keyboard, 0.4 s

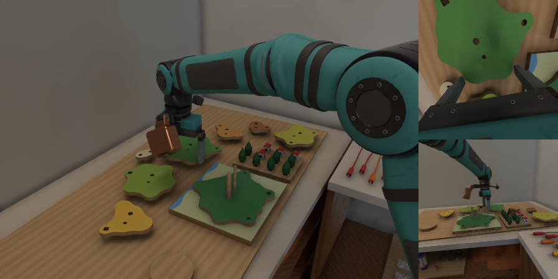R -82 501 817, 0 100 0, 93 0 -37, 110. Camera 503, 0 49 87, 100 1 0

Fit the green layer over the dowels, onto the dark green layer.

> f4
